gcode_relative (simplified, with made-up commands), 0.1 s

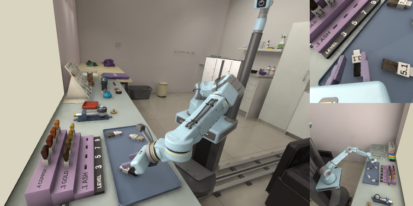R 719 118 831, 36 -74 -57, -90 -44 0, 37. Base. Camera 983 475 1215, -66 -66 -35, -73 68 9

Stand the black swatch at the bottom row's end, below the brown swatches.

G91 G1 X0.4 Y-0.2 Z-6.8
